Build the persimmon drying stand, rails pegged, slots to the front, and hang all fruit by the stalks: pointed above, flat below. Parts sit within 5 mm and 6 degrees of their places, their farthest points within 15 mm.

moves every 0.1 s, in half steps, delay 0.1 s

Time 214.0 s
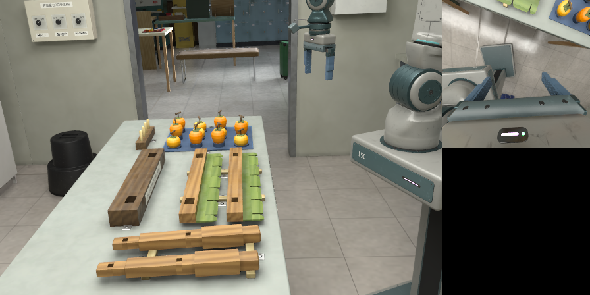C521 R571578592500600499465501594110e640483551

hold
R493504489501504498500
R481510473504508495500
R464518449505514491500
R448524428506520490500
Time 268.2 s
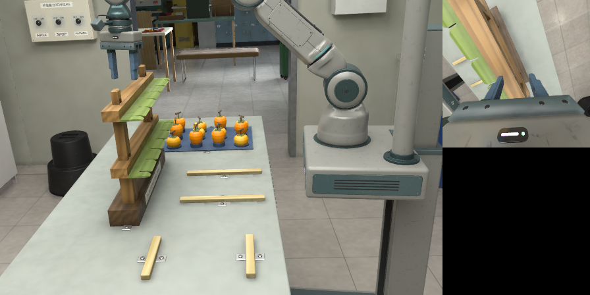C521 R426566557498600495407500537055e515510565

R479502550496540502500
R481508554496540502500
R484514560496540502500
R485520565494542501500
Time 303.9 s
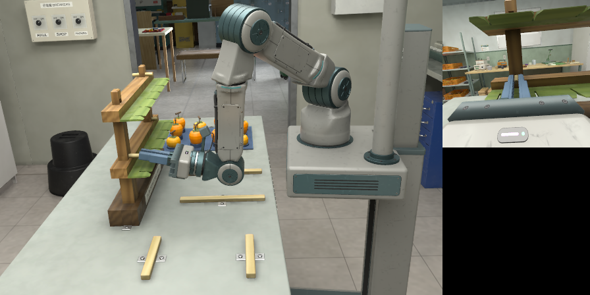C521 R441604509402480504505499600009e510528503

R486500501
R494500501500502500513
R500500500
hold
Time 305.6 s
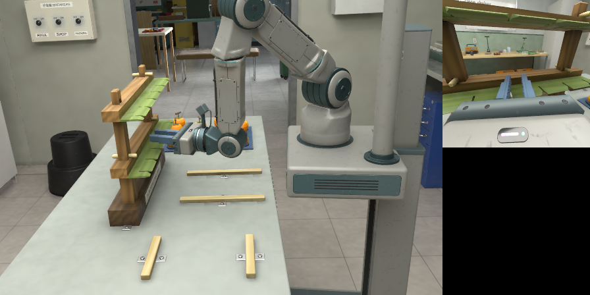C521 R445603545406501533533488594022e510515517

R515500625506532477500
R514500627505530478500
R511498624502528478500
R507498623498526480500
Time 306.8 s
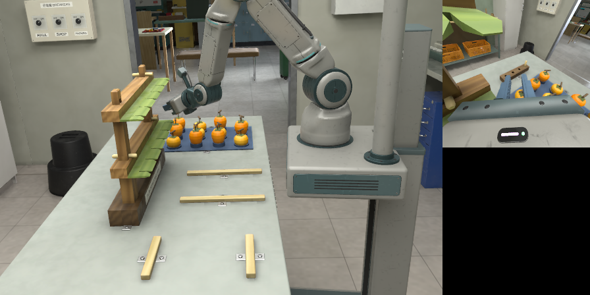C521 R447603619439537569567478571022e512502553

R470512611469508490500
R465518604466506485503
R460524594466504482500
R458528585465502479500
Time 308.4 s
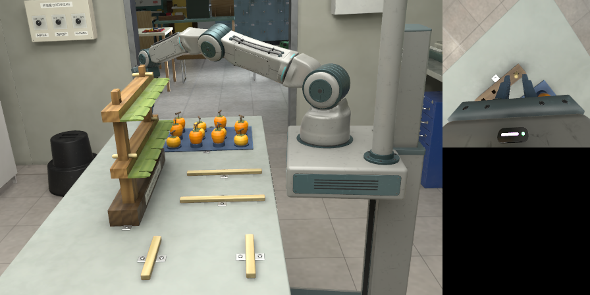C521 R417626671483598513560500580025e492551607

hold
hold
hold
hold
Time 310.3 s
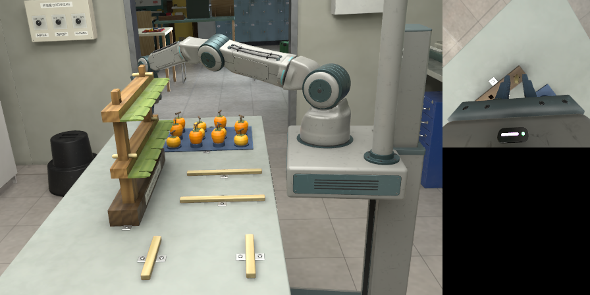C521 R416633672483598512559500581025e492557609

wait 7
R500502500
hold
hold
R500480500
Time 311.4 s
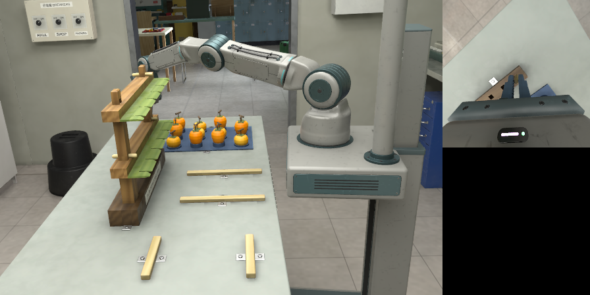C521 R416633672483598512559500581009e492558609

R501456498
R502424488500500503500
R503408474502498507500
R506402453504496511500
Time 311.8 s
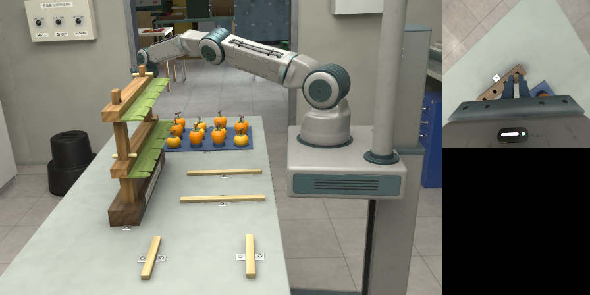C521 R416623670482598512559501581009e493552608

R510408432506496515500e527364427
R511412421506496518500e537368421
R511414421505496519500e547384428
R513416425505496519500
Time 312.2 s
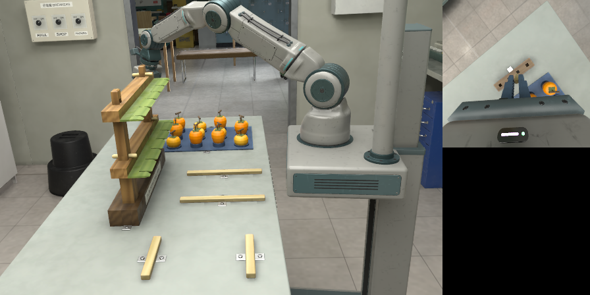C521 R418604657471594515556504583009e498526595

R513416425505496519500
R513414422505496519500
R511414421505496519500
R511416421505496519500
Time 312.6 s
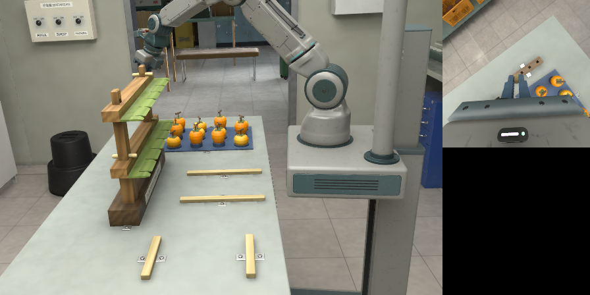C521 R420589643459589517553508584009e510507582

R513418419506496521500
R514422415508494522500
R518426410508494525500
R520434407507494526500
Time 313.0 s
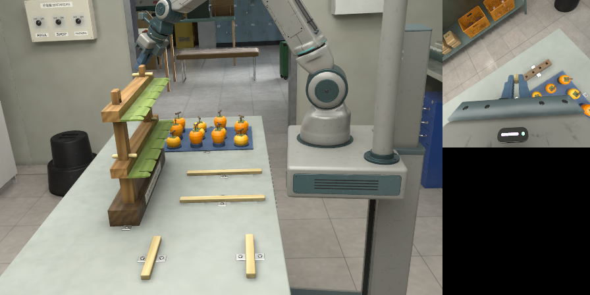C521 R423572627445581520549512586009e525494571

R523440404507494529500
R525446401510492532500
R528452398511492533500
R530462395510492535500
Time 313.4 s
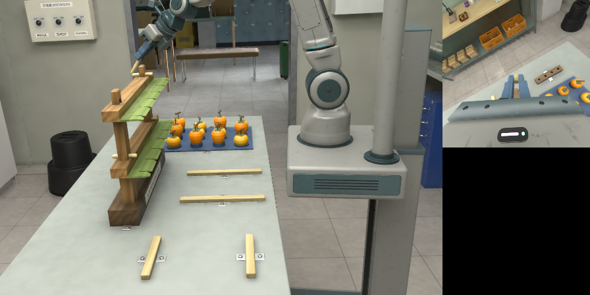C521 R428559605427565522541516590009e544485564

R530468392510492535500
R533474392512492536500
R531478388512490536500
R531486388513490534500
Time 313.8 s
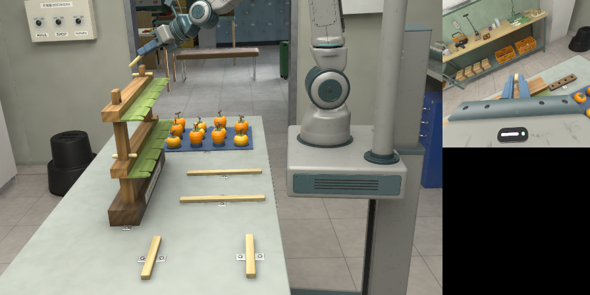C521 R435552583412543522532518593009e560482560

R528490388513490532500
R527496387513492532500
R525502386513492532500
R524510387513490529500
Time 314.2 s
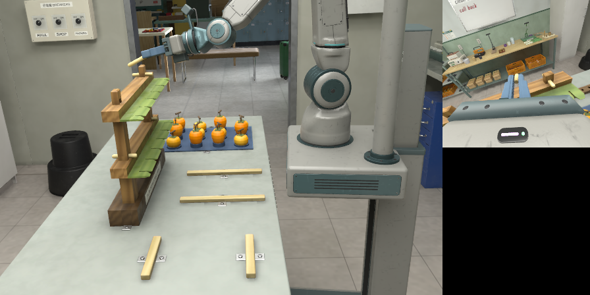C521 R441551560404520519522516596009e565482558

R521514387514490527500
R521520387514490524500
R518526388512490523500
R518528388513490522500
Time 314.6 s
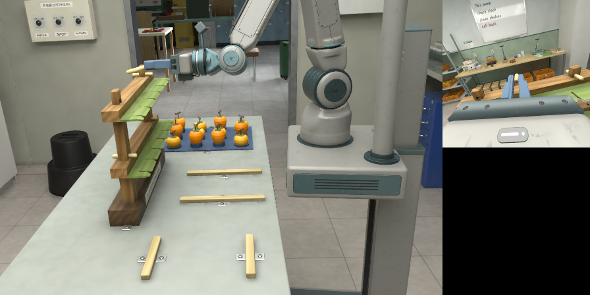C521 R446553540401503514514511598009e555483553

R519526390513492522500
R519524396513492522500
R517522408512492520500
R512516432508494515500
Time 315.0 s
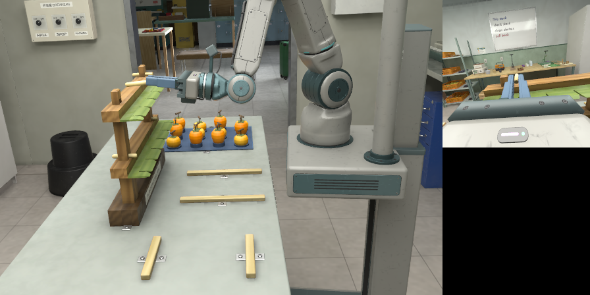C521 R450560516401486507506502600009e538488543

R508510460504496508500
R504504483502498504500
hold
hold
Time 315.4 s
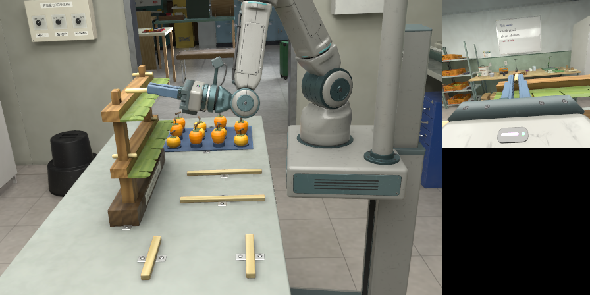C521 R452561508402480504504499600009e530493537

hold
hold
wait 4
R497516500498500499500
R494532501
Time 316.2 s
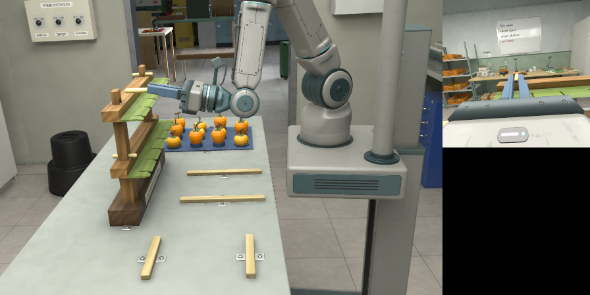C521 R451561508402480504504499600009e530493537

R489534501
R486524501
R483512502
R482506503
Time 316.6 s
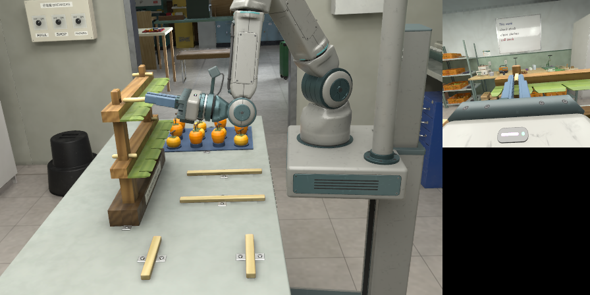C521 R449567508402481504504500600009e525497534

R480504502
R483502502
R489502501500500497500
R494500501
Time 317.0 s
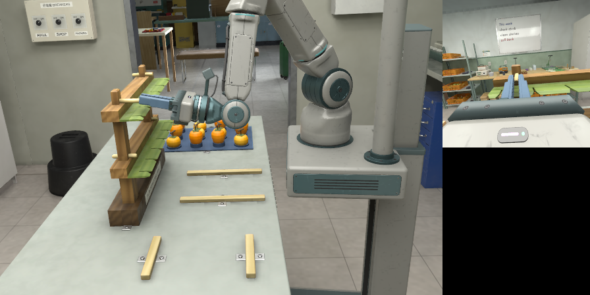C521 R446568509402480504504500600009e522498534

hold
hold
R482502500
R466502500
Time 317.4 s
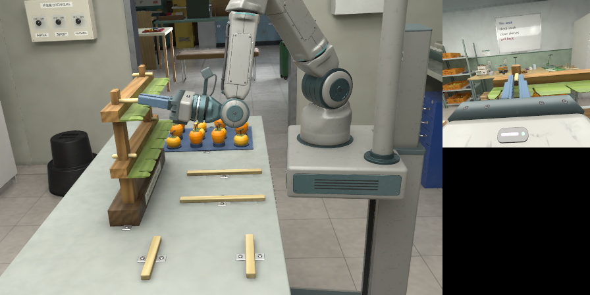C521 R445568509402481504504500600009e523498535

R457500501501500498500
R462502502
R466502503
R487502503500500500512
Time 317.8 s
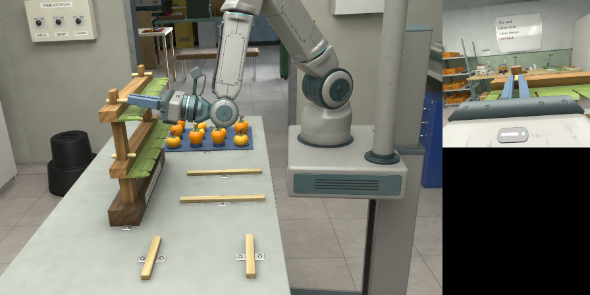C521 R438568509402481504504499600009e521499535

hold
hold
hold
hold
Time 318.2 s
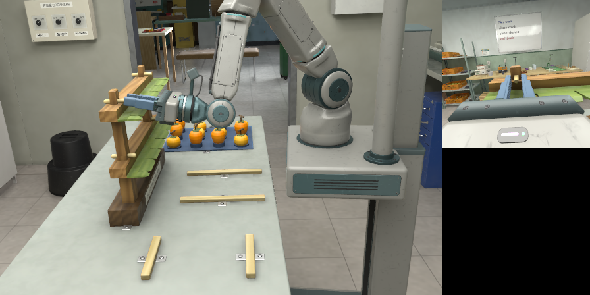C521 R437568509402482504504499600021e520499535

hold
R500500500500500500478
R500500500
hold
hold
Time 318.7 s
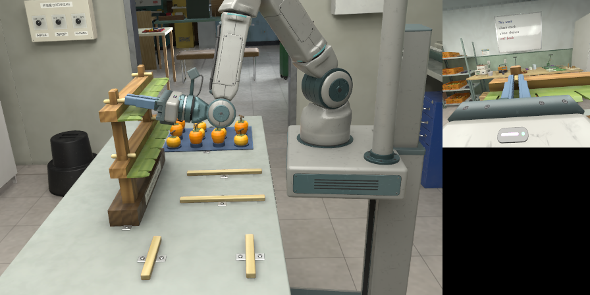C521 R437568509402482504504499600009e520499535

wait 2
R497500500500500497500
R494498501499500494500
hold
R497500500498500499513
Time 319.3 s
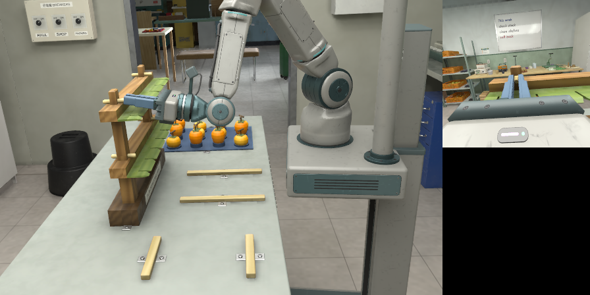C521 R436568509401484504504500600009e521499536

R500500500
hold
hold
hold
hold
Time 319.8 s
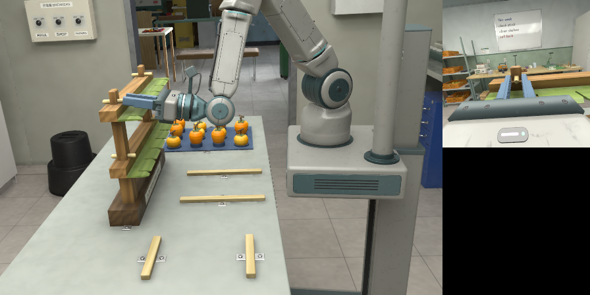C521 R436568509401484504504500600022e521498536

R514490499
R527480499
R525470498
R511470499
R502480501
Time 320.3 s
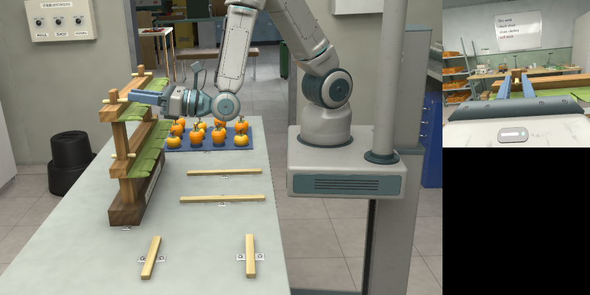C521 R440564509401484504504500600022e525496537

hold
hold
hold
B499500500
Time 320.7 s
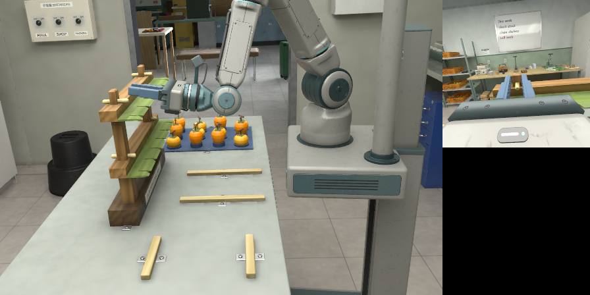C521 R440562509401484504504500600022e527494538

B491500500
B476500500
B459500500
B448500500
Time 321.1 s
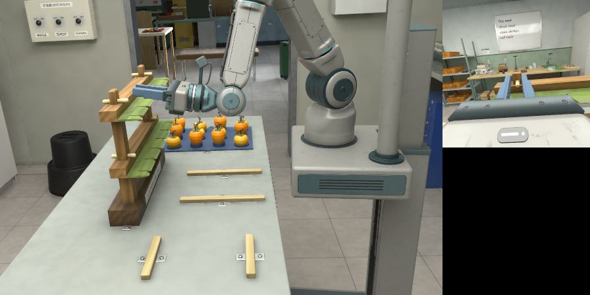C521 R445562508401484504504500600022e531494537

B444500500
B449500499
B461500499
B479500499
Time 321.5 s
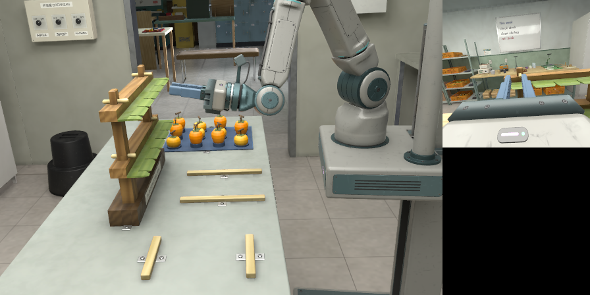C521 R468562505401484504504500600022e552494534

hold
hold
hold
hold
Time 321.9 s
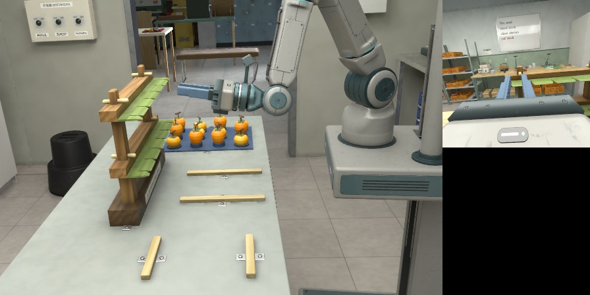C521 R470562504401484504505500600022e557494534

hold
hold
R499510520499504494500
R500520544499506489500
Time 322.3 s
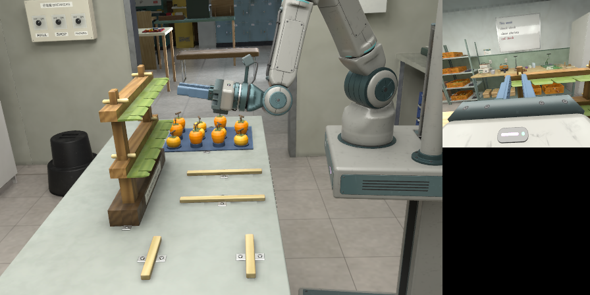C521 R470562505401484505505500600022e557494534

R498532574497510482500
R497542597496514476500
R498548608496518473500
R499552611497518472500
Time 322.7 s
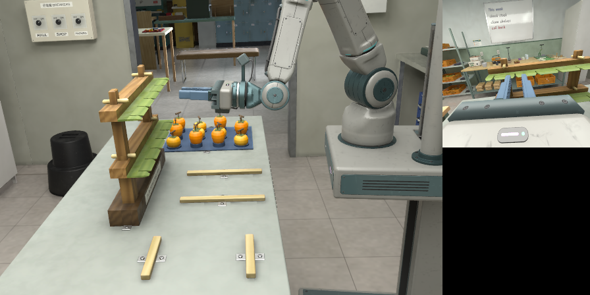C521 R470568517401495511511501599022e559492538

R499550611496518473500
R502550613495518472500
R503548612492516475500
R506548612490516478500
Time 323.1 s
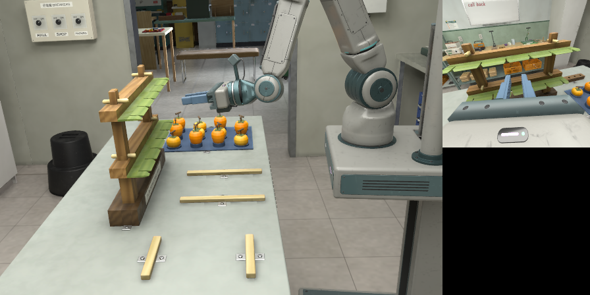C521 R470578540404514523523500597022e561491544

R507548613487518478500
R509544611485520480500
R511542611483520483500
R514542611480520486500
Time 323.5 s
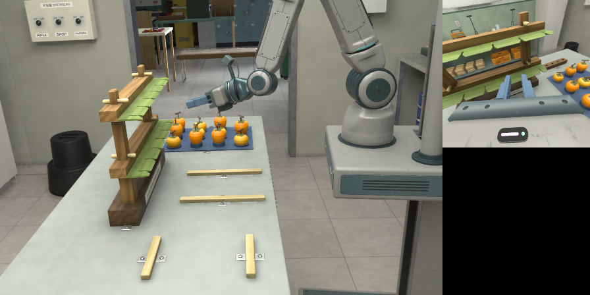C521 R471588563411531533535504593022e561490551

R519542612479520488500
R524540609479520488520
R533544603480518486500
R542548600483516483500
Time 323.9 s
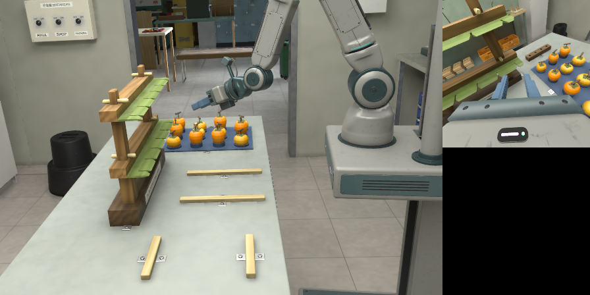C521 R475597588420545540550514585042e560491559

R551552595487514481500
R558552590488512480500
R568556580491508477500
R575556576494504476500
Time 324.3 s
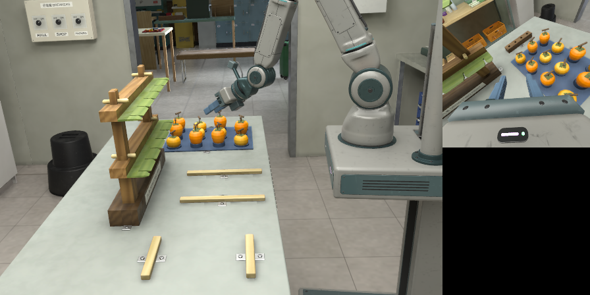C521 R486608606431559542560515579042e559492568

R582556571496502476500
R583556566498502475500
R578552560498502475500
R569548552498502477500
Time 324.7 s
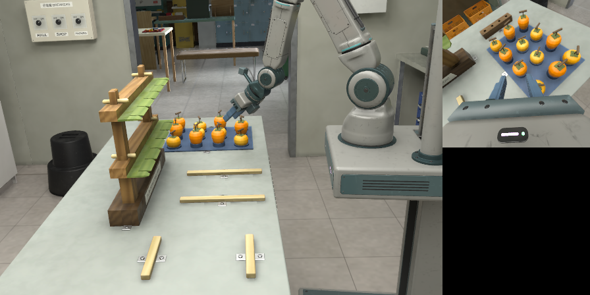C521 R502619620443571541563506577042e559494577

R550534540500502484500
R531520526501502490500
R515508510
hold
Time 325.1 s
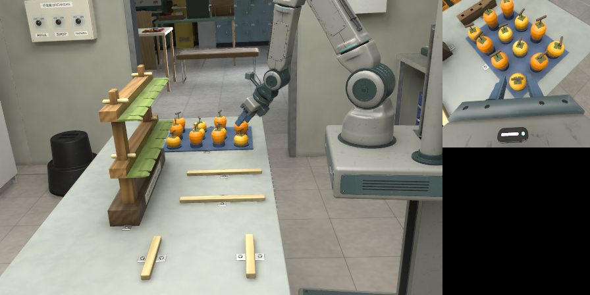C521 R511625628451577541564500577042e558496583

R500500500
hold
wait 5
R495514503
R488526508500498500500
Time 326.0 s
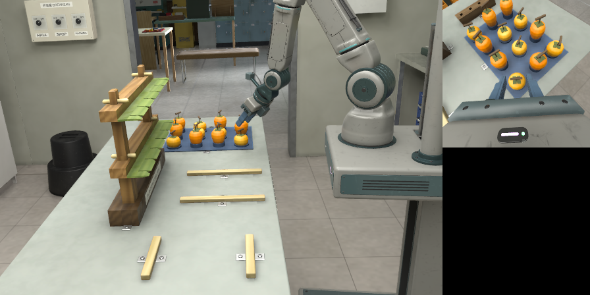C521 R511626628451577541564500577042e558496583

R485532508
R488528508
R495516503
hold
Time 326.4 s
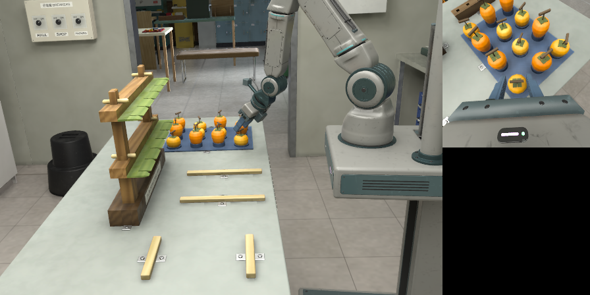C521 R509631629450577541563500577042e553501587

R500500500
R500500500500500500487
hold
hold
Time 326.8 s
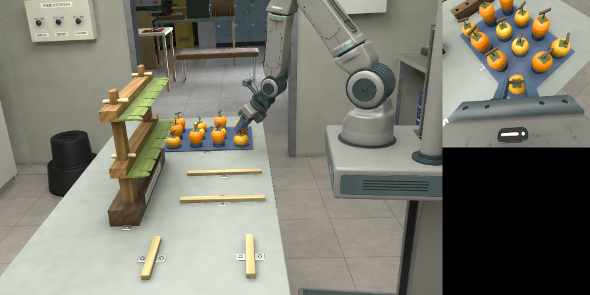C521 R509632629450577541564500577031e552502587

hold
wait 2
R495486493498498499500
R487474481498496499500
R469472450496492499500
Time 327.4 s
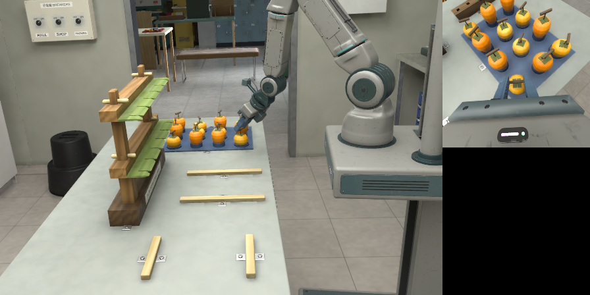C521 R508630629450577540563500578030e553501587

R453480422493486499500
R440484403491484498500
R438484399491482498500
R440486397491482498500
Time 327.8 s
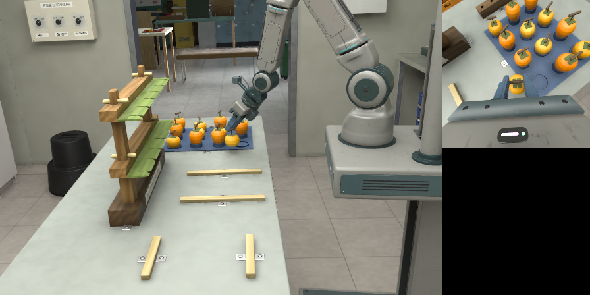C521 R498626613448579531556504583030e555497579

R441486399491482498500
R443486397490482497500
R444486396490482497500
R445484394490482497500
